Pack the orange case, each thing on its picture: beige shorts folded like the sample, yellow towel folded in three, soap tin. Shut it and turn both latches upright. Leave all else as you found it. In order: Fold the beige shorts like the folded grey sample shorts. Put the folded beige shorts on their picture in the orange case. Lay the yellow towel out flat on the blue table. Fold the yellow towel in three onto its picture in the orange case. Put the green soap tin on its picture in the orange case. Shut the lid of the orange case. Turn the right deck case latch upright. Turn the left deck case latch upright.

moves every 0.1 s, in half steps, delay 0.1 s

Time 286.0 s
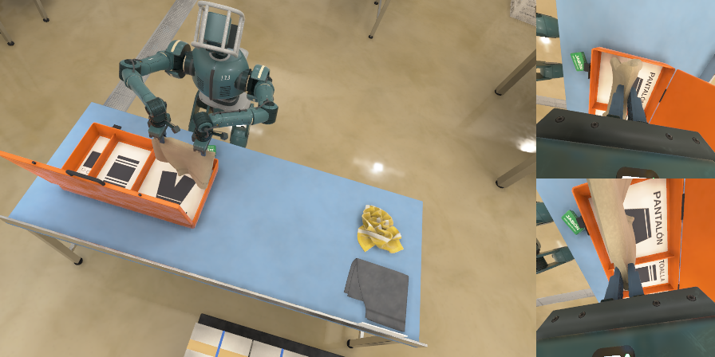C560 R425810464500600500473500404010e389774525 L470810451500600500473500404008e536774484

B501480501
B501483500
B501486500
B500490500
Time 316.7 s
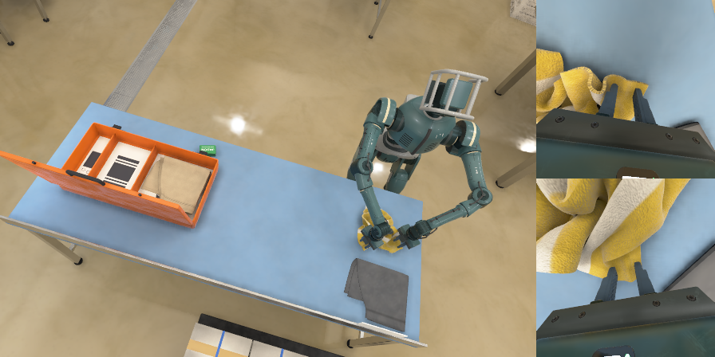C560 R678898383500600500547500412031e655821451 L724898386490599496537500407027e794816417

R500508502500500500495 L502510500500500500496
hold
hold
L502508500
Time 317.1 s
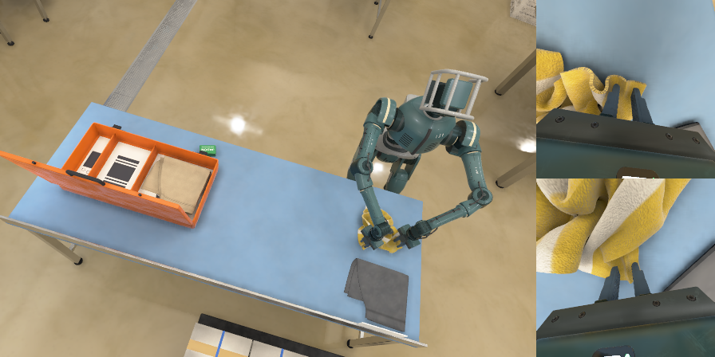C560 R678898383500600500547500412022e655821451 L724898386489599496537500407021e794816417

R500510500502500500496 L502508500500500498496
hold
R500508500
hold
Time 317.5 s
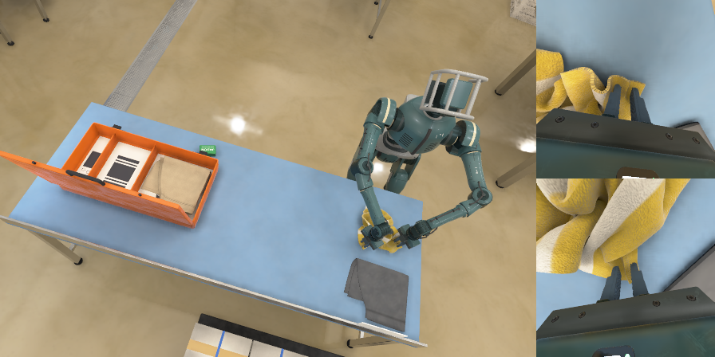C560 R678898383500600500547500412018e655821450 L724898386490599496537500407017e794816417

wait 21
L502510498
hold
L502508500
hold
hold
hold
hold
hold
hold
hold
L502510500
hold
hold
L502508500
hold
hold
hold
hold
L502510500
hold
hold
L502508500
hold
hold
hold
R500508500500500500495 L502510500502500500495
hold
L502508500
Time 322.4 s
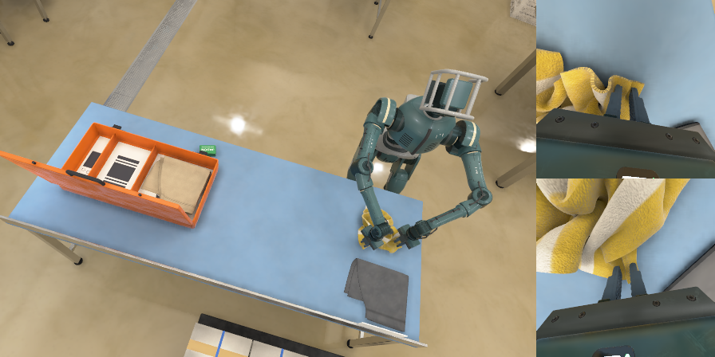C560 R678898383500600500547500412014e655821450 L724898386490599496537501407013e794816417

hold
R500508502500500500496 L502510500500500500497
L502508500500500500497
R500508502502500500497 L502508500500500498497
hold
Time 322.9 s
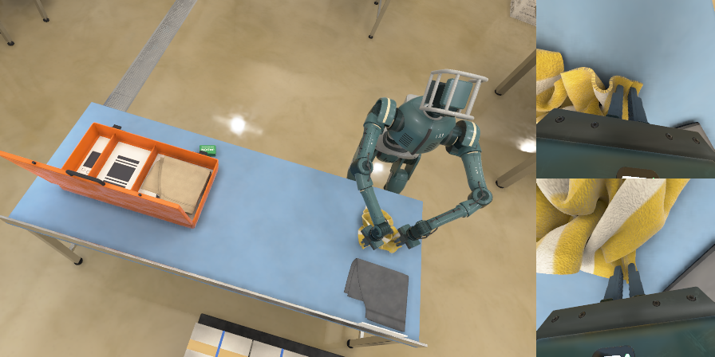C560 R679898383500600499547499412011e655821451 L724898386489599496537501407010e794816417

R498508500502500500497 L502510498
hold
R498510502 L502508498
R498510502500500500500
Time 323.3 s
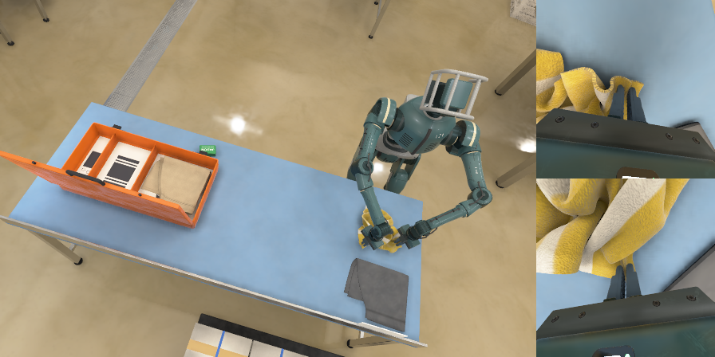C560 R679898383500600500547500412005e656821450 L724898386490599496537500407007e793816417

hold
R498508500500500500490
hold
hold
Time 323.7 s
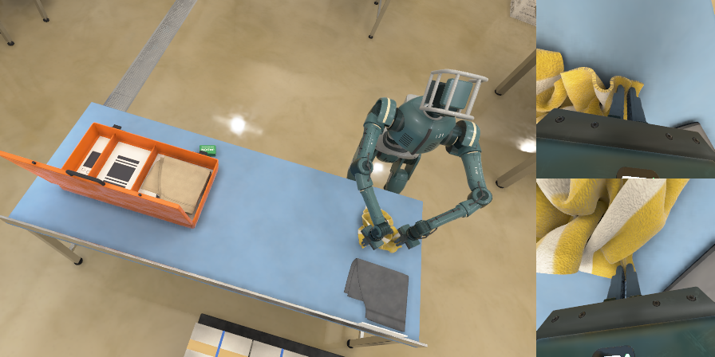C560 R679898383501600500548499412004e655821451 L724898386490599496537500407007e793816417

R498510502
hold
L502510500
R498508500
hold
L502508498
R498510500
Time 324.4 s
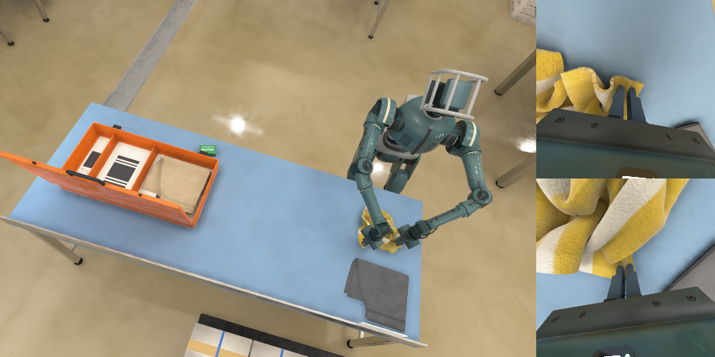C560 R679898383501600500548499412004e655821451 L724898386490599496537500407007e794816417

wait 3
R498508502 L502510500
hold
hold
L502508500
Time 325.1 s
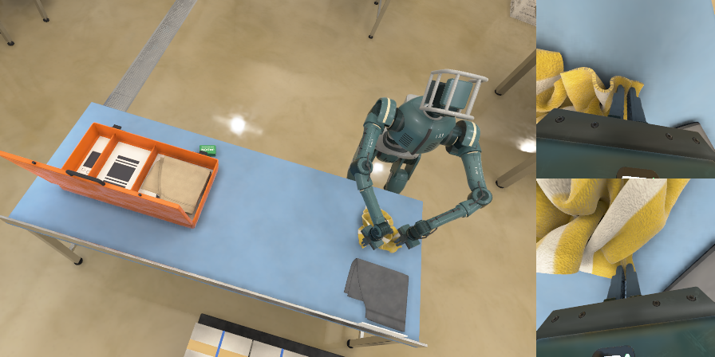C560 R679898383501600499548499412004e655821451 L724898386490599496537500407007e794816417

hold
R498510500
hold
R498508500
L502510500
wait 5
L502508500
hold
hold
hold
L502510500
hold
hold
hold
R498510500 L502508500
hold
hold
R498508500 L502510500
hold
hold
hold
hold
L502508500
hold
hold
L502510500
hold
hold
hold
R498510500 L502508500
hold
hold
R498508500 L502510500
hold
hold
R498498502502502502500 L502502500
R498488502502504502500 L504492500502504498500
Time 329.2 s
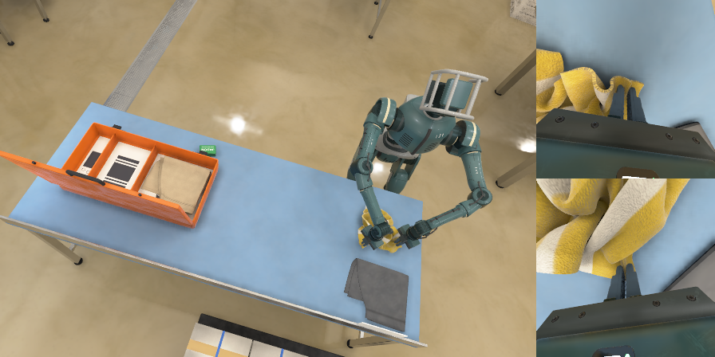C560 R679898383501600500548499412004e655821451 L724898386490599496537500407007e794816417

R498470502500508500500 L504476498502506496500
R498454502500512500500 L504460498502508496500
R498446506500514500500 L504452502502510494500
R499448510500516500500 L504452504502512494500
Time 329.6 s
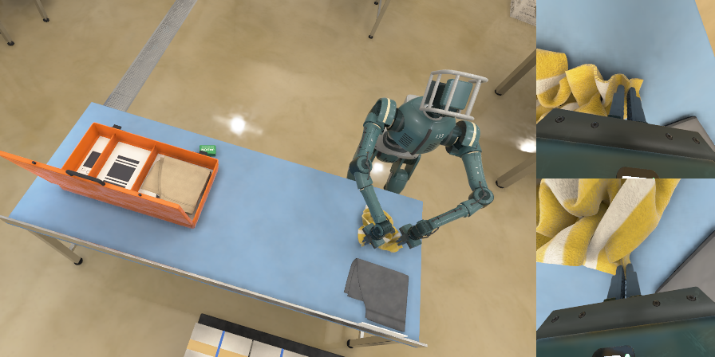C560 R678892384500600500543500410004e652817451 L724893385492600498533500406007e794814416

R497452514500520500500 L504452502502514496500
R495458518502524500500 L506456504502518496500
R497462520502524500500 L508460503500520498500
R498464522500524500500 L508462505500520498500
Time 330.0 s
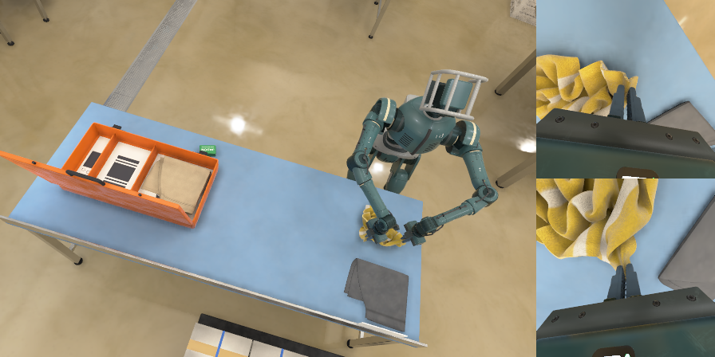C560 R677881387500600500529500404004e647811453 L726882386496600499522500403007e795809416

R498464522500524500500 L508462505500520498500
R496466522500524500500 L507462508502520498500e506470502
R496466522500524500500 L508462505502520498500
R498464522500524500500 L508464505500520498500
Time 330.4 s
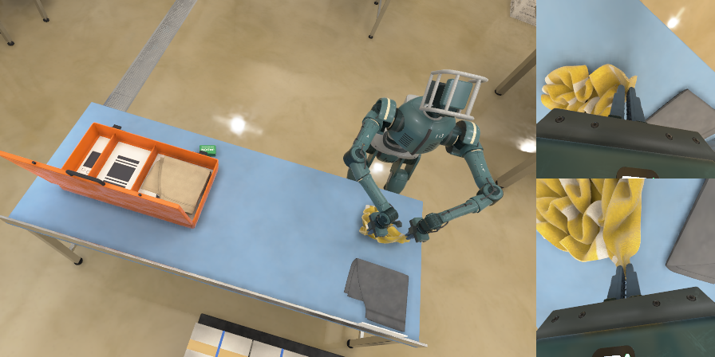C560 R677874392500600500512500401004e641806456 L727874388497600500507500400006e797804416

R498464522502524500500 L506464506500520498500
R497466520502524500500 L506462506500520496500
R497464520500524500500 L506462506500520496500
R498460524500524500500 L506458504500520498500
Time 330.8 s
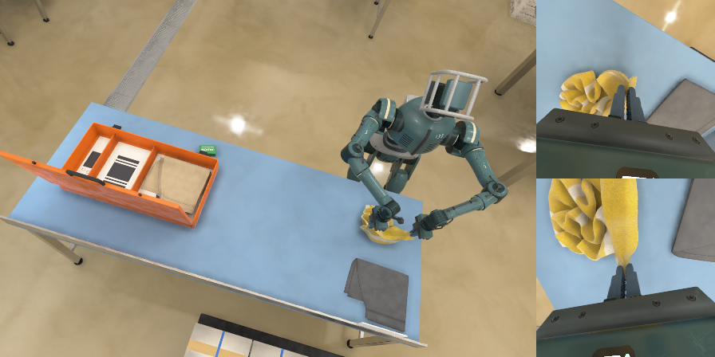C560 R676866397500600501494501400004e637802459 L729866389499600500492500400006e799799417

R498458526500522500500e483472515 L506454502502520500500
R498452526500520500500e483468517 L504452498500518500500
R498448528502518500500e485470517 L502448494500518500500
R500444530502518500500e485470519 L502444494500518500500
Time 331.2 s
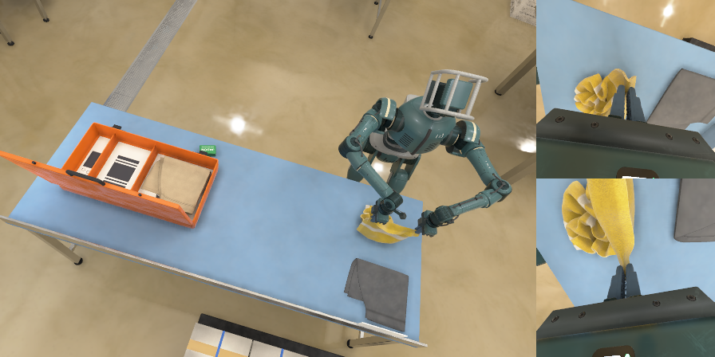C560 R676857402500600500478500402004e633796463 L730856389500600500478500403006e800795417

R500440530500518500500 L500442494500518500500
R500440530500518500500 L500444494500516500500
R500446528500518500500 L500448494500516500500
R500456524502514500500 L502456496500514498500
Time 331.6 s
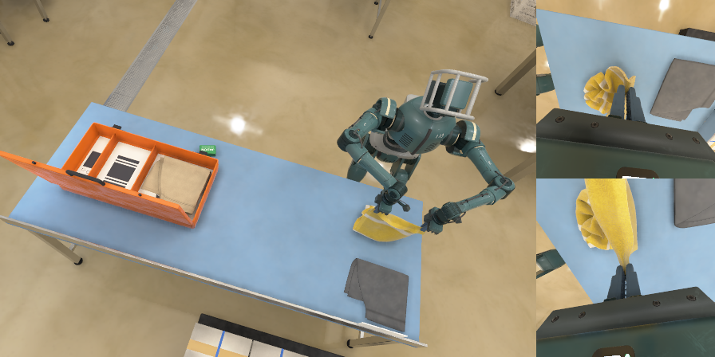C560 R676844409500600500466500406004e630789467 L730844388500600500465500406006e800790418

R499466518502510500500 L500466496500510500500
R501476512500508500500 L500478496500506500500
R500488506 L500490498
R500498502500502500500
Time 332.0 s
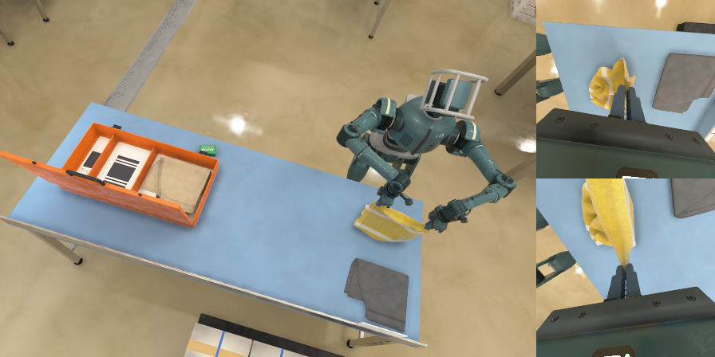C560 R676836413500600501458501409004e628786470 L731836387500600500457501410006e799787419

hold
L500500500
R500500498500502500500
hold
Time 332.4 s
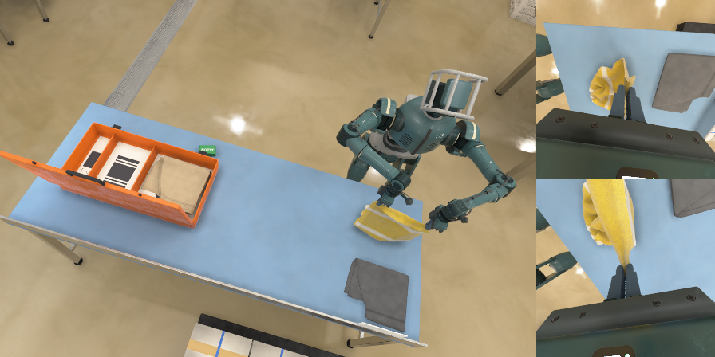C560 R676836413500600501457501410004e628785470 L731836387500600500457501410006e799787419

hold
hold
hold
hold
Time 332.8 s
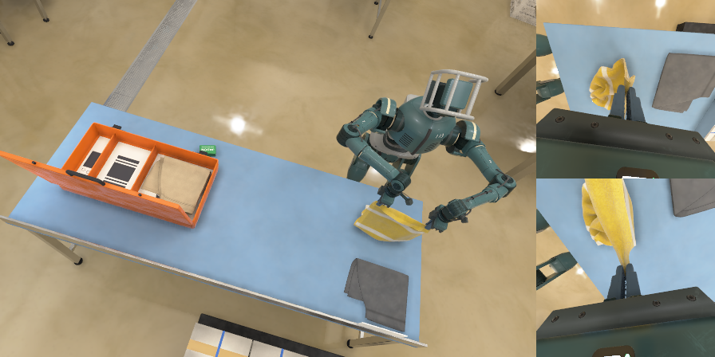C560 R676836413500600501457501410004e628785470 L731836387500600500457501410006e799787419

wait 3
R500492502500500500500 L502492504
R502480504 L502480506
R502468504498498500500 L505468510498498500500
R502458506498496500500 L505458512498496502500e511474509
R502448506498496502500 L507450516498494502500e511468511
